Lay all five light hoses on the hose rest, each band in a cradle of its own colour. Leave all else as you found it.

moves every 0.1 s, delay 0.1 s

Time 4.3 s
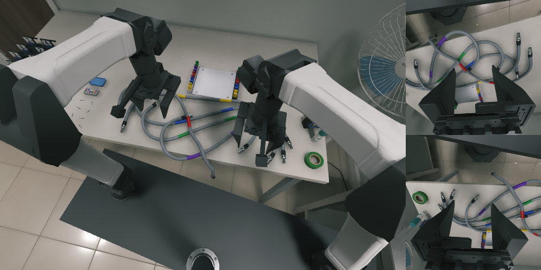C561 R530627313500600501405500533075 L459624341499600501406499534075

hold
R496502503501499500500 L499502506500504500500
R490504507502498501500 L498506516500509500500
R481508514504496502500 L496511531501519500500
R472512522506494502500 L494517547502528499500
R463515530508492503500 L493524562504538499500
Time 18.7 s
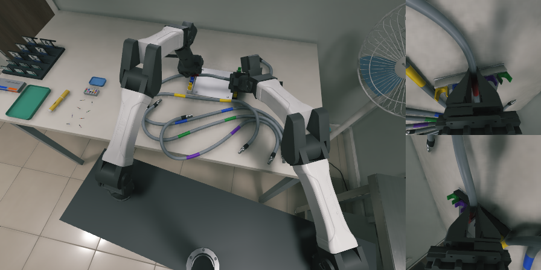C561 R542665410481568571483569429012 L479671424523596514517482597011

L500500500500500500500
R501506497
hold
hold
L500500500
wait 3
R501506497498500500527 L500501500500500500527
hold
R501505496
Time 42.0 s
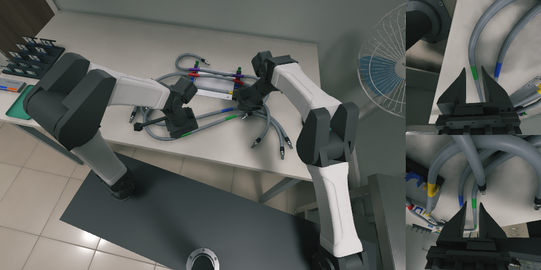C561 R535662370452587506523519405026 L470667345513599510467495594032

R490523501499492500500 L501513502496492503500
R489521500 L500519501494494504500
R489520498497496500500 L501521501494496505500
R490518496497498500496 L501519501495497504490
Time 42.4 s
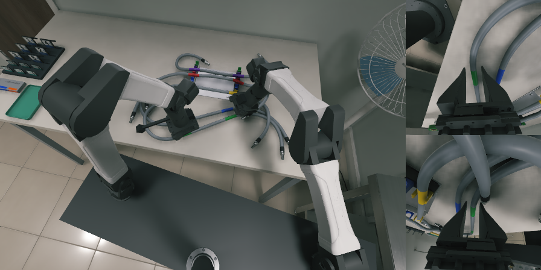C561 R533670371452588503529519406026 L470671345509599505462499592032

R493514497 L501513502497498503500
R495511495497499500500 L501509502
R496510496498499500487 L501507502499499501486
R496509496
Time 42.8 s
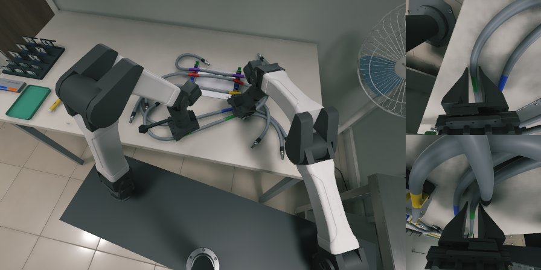C561 R532672371453588500530516406013 L470674345506600501461501592013

R496508498499499501500
hold
hold
R496508498499499501490 L502506502501500499490
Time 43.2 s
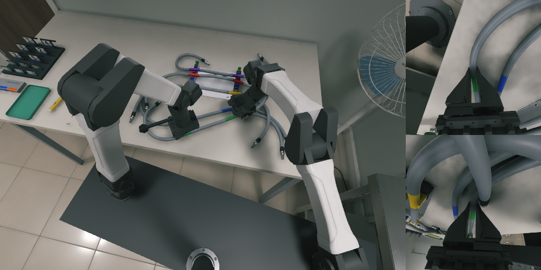C561 R531672371453588500530516406013 L470674345505600500461502592012

hold
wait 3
R493496493501501501500 L497492502504501500500
R490483486503502502500 L491478503506503501500
R482468475507506503500 L480462504510507503500
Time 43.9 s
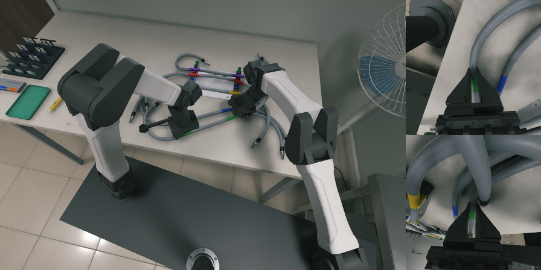C561 R532672370453588500530516406012 L470674345505600501461501592011

R474454467510511505500 L470450505513511504500
R466449464514515506500 L463448506515516505500
R464451464516519507500 L460448507515519506500
R471452472517520507500 L471446514515521506500
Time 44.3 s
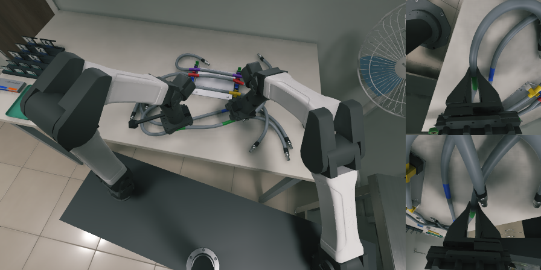C561 R528663357454589505525519405012 L463662346504599512466490593011

R483450485518521507500 L486441523515522506500
R500451503518519507500 L505439532515520505500
R514454516517517506500 L520438538515517505500
R524458524516514505500 L531442540515514504500
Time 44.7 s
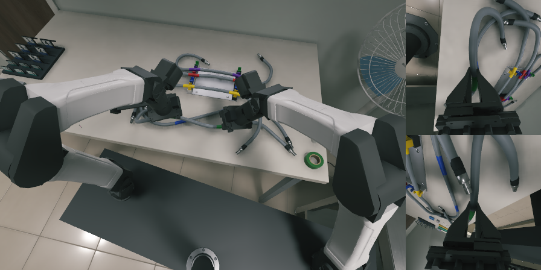C561 R522650347453585524510532406012 L458644352504596528483473595011

R529460529515511504500 L537446541515511504500
R533462530515509503500 L540449541515509503500
R534464530515507502500 L542449541515508502500
R534465529515506501500 L542450541516508501500
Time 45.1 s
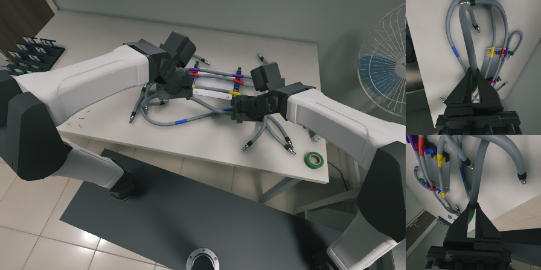C561 R531639353455579541496544410012 L468627364506590542495458591011

R533464530516504500500 L542450540516508501500
R532463531516504499500 L542450539516508501500
R532461532516504498500 L541449540516508502500
R530462535517504498500 L539450544517508502500
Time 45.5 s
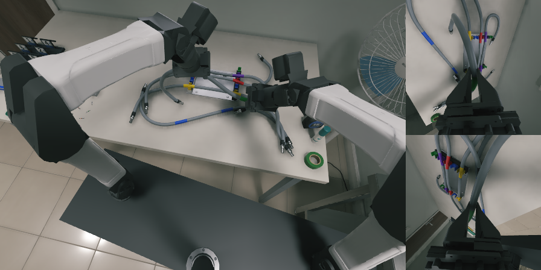C561 R542631360457574553489554416012 L482612376511583555501445583011

R528463537516505498500 L537453548517508502500
R525466541516506497500 L534458555518509501500
R521469547516506497500 L531462563518509501500
R515476551516507496500 L529469571519511499500
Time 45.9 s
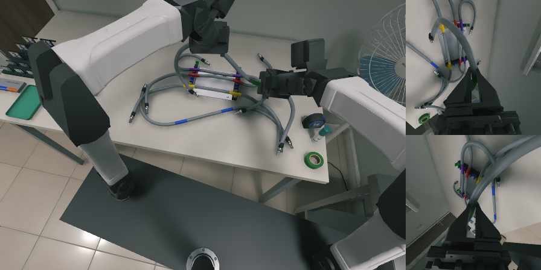C561 R551621369462567564484564424012 L494599389515574565506433574011

R510481553516508496500 L527475578520512498500
R505487555516508496500 L524483582520513497500
R501491557516509496500 L521488584520514495500
R497495558515510496500 L517490585521515494500
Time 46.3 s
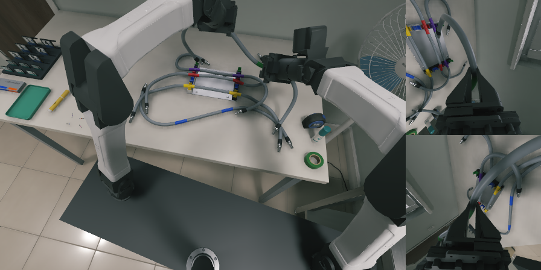C561 R554617383469559574482573434012 L500594409520564574512424563011

R494496558516511496500 L515491585522516493500
R493496557516511495500 L514491585523516493500
R493496556515511495500 L514490585523516492500
R493498557515511495500 L512492584524515491500
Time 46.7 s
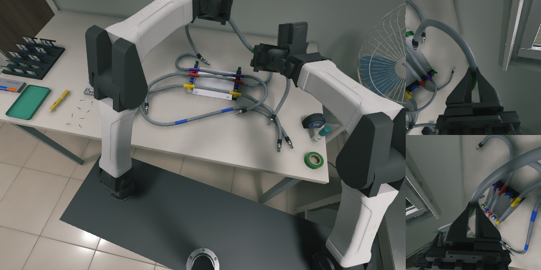C561 R552618399477551583480581444012 L501597433530553579515416552011

R494502556514510495500 L509496579523514491500
R494512553514508494500 L502508569521512492500
R495522547512505494500 L495518555517509494500
R498530536508500494500 L488529534508504498500
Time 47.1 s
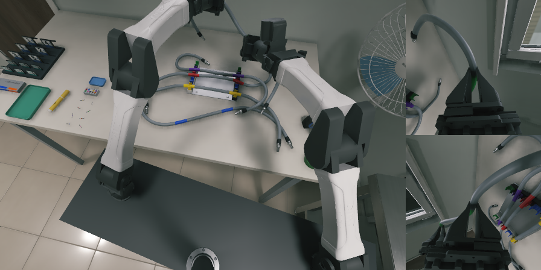C561 R548619416485539591478588458012 L501602456541539582513408537011

R501534525504496495500 L482539514498500503500
R501532514501493497500 L477545496490497506500
R500528509500490499500 L474547484484494508500
R498524506500489501500 L472550475480493509500
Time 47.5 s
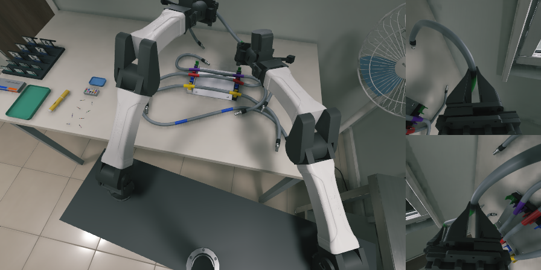C561 R548631425486536592481590462012 L496615463543540581514408538011

R494525505500488501500 L472550469478492509500
R492530504498487501500 L472552465476491509500
R491531503498487501500 L473557463474490508500
R491531503498487502500 L474560462473489508500
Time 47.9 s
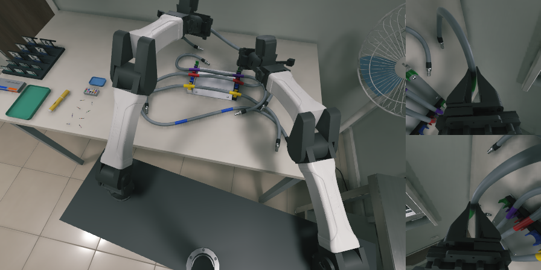C561 R549639426479539590483589458012 L489631456534559573519419556011

R490531503498488502500 L475561464473489508500
R490531504498490502500 L479561469474491507500
R490532503498492501500 L483559473476492506500
R492529502 L488547479482495505500
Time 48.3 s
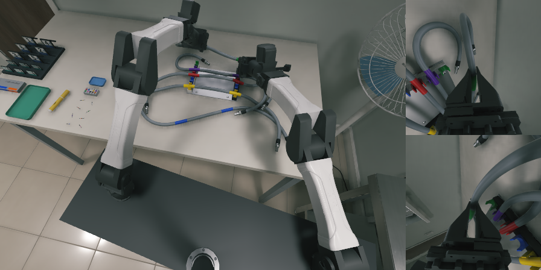C561 R547649426469542586486587453012 L483647447524576560519436574011

R494526500498496500500 L492535485487496503500
R496518499 L494523490
L496512496496498501500
L498505498
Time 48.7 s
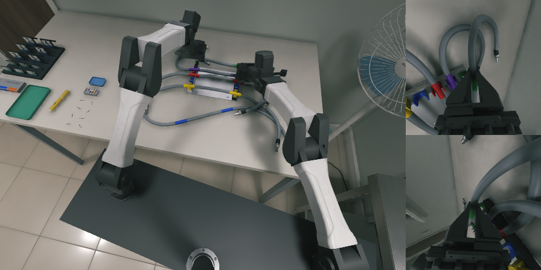C561 R546657426466543584487586450012 L481659443519586548518449584011

hold
hold
hold
hold
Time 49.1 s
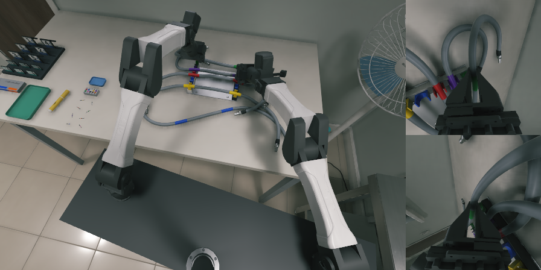C561 R546658426466543583487586450012 L481660442519586547518450585011

hold
L499502500
hold
hold
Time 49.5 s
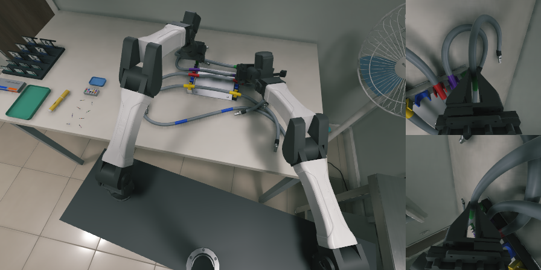C561 R546658426466543583487586450012 L481660442518586547518450585011

hold
R499503501 L499502496499499501500
R500504501 L499503492498499501500
R500507501 L498507492497499501500
R500508502500499499500 L497508494
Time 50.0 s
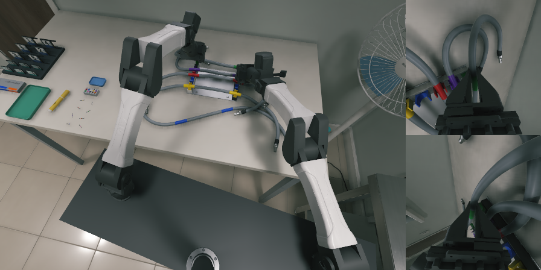C561 R546659426466543583487586450012 L481661442518587546518451585011

R500509502 L498511498498499501500
R501512502500499499500 L499516499498499501500
R501515500499499499500 L499520500
R501518499498499499500 L499521500498498501500
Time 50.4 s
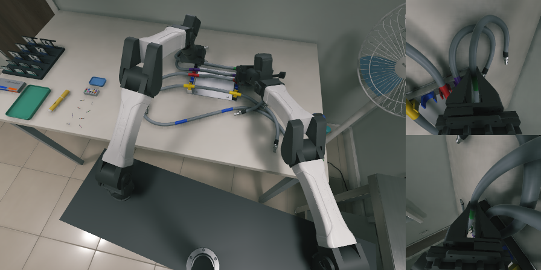C561 R546661427466543583487586450012 L480664440517588544519454587011

R501515499 L498516500
hold
L499506499499499500500
hold
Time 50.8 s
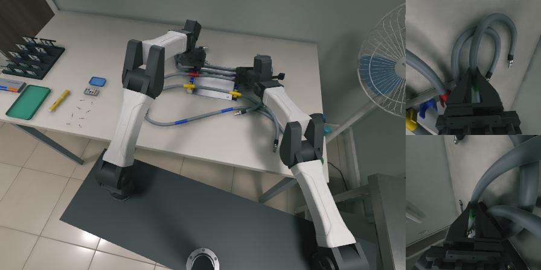C561 R546663427465543584487586451012 L480668440517589543518454587011

R501510497498499499510 L499505498499499500522
R501509498
R501509497497499499511 L499504498499499500515
R502510496
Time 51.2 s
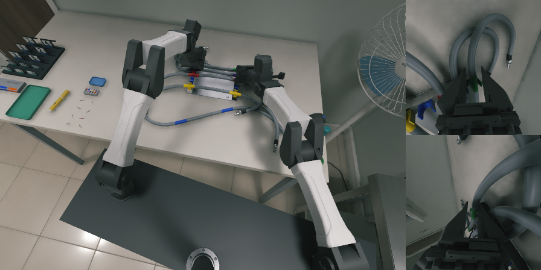C561 R546662428465541584487587452022 L480668441517588544518453586033

R502511495 L498504494
R503509492 L498500491
R503504487 L498494489
R501485482 L501478486
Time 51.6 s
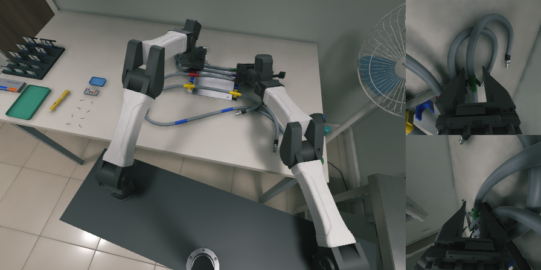C561 R546661428465541584487587452030 L480668442517588545518452586036

R498462480497500499508 L504464483496499501505
R497447479495499499500 L502457476493496501500
R497443478491499499515 L498458467491493500505
R495459469484498498500 L489468450488490501500
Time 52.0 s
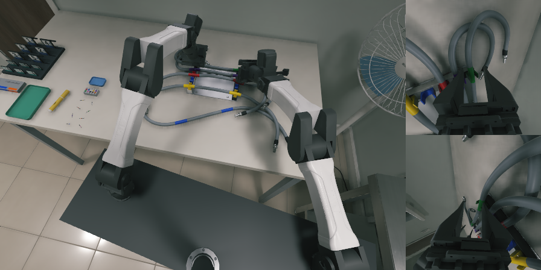C561 R546656422465547581488584446038 L482660439517588544518453587041

R493484456476498496505 L483480434486489501504
R490502447473497495500 L479493423485488501500
R489511443473497495500 L479499420487489500500
R488515443475497495500 L482502424490489499500
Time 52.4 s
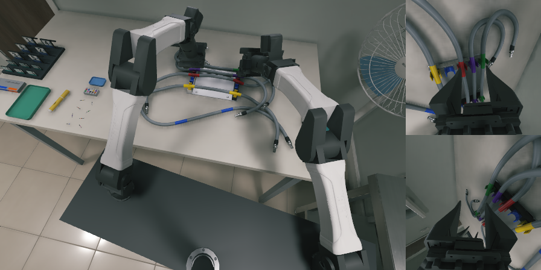C561 R543641415464555575491578438050 L479651423514592535512463592050

R489516445477498494500 L485502430493489498500
R489516447479498494500 L487503435495490497500
R489516448480498493500 L488504437496490497500
R490517449481498493500 L488507435496490496500
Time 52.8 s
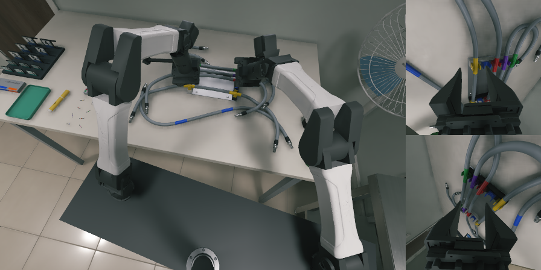C561 R539644401464571561497564423050 L473653399511596524504475597050

R490519450481497492500 L490510435496489496500
R491521451480497491500 L490514434494488496500
R491523453479496489500 L492517438493488495500
R493526460480496489500 L496521450494488494500
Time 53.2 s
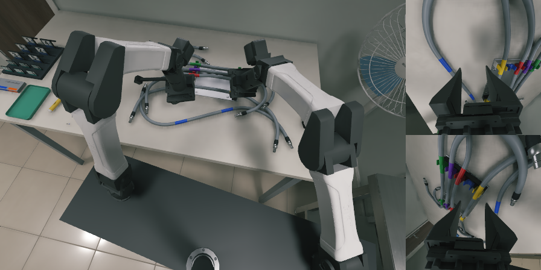C561 R534649388466582547504551414050 L468656377510598518497482598050

R496531469482496489500 L499524463494489495500
R499534476485497491500 L503524480495492496500
R501530484488498493500 L506521492496494497500
R502520490 L506515500
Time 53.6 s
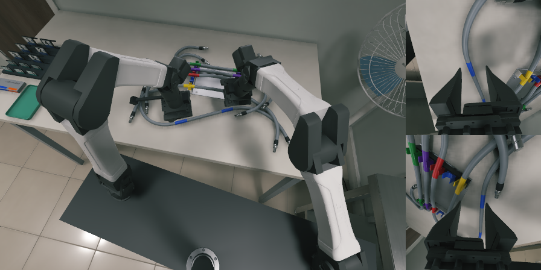C561 R530655380472590533511537408050 L465662362510599511487490599050

L505509501
R503506495
L504502501
L503502501500499499500
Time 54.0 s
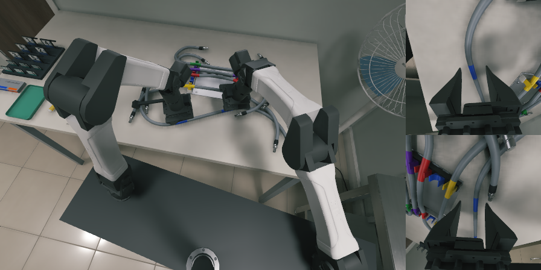C561 R530660378474593527512531406050 L466666362511599509485492599050

hold
R502504498499499499477 L502502500500499499482
R502511499499497498500 L502504499499496499500
R502519500499496497500 L502508497498493500500
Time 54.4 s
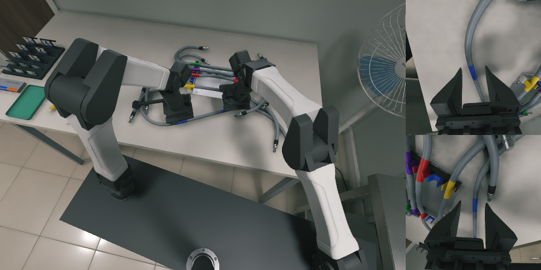C561 R531660378474593527512531406045 L466666362511599509485492599036

R501522501498494497500 L501510497497490500500
R501522502499494497500 L501511497496489500500
R498520504499495497500 L501514499495491501500
R497521504 L503519499494494502500
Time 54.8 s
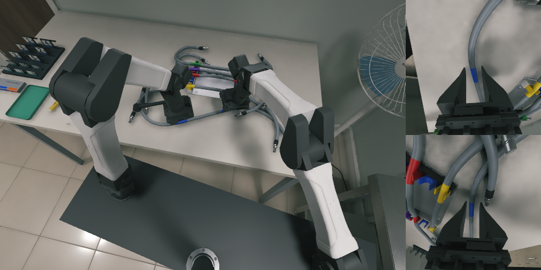C561 R531665377475594524516529405027 L466669361509599507479495598032

R497521504 L503521499494496502500
R499519502499498499495 L502519498495497502490
R500514500499499499500 L502513499496498501500
R499510501499499499500 L502510502
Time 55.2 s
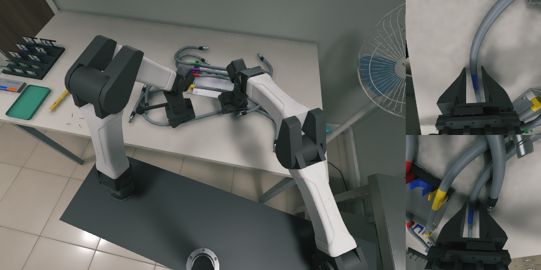C561 R530671379476594523518528406022 L466674360507600501474501597024

R499508500499499499487 L503509503500499500486
L503509503
hold
hold
